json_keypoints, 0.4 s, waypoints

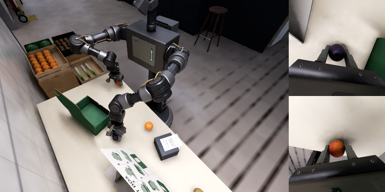R 292 -141 25, -18 -5 -98, 32 -95 -1, 45. L 641 215 25, 23 2 -97, 7 -100 0, 46. Base. Camera 849 628 921, -50 -43 -75, -66 75 1
{"right": {"points": [313.0, -134.6, 143.3, 281.4, -110.0, 25.5, 302.5, -171.7, 25.0]}, "left": {"points": [613.1, 212.3, 141.5, 643.5, 181.7, 24.7, 639.0, 247.9, 25.0]}, "base": [0.0, 0.0, 0.000]}

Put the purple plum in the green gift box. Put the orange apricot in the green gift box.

{"right": {"points": [342.7, -137.9, 217.5, 316.3, -112.8, 98.9, 335.7, -173.1, 98.7]}, "left": {"points": [597.6, 172.2, 222.3, 633.1, 141.9, 107.2, 629.3, 205.7, 107.0]}, "base": [0.1, 0.0, 0.000]}
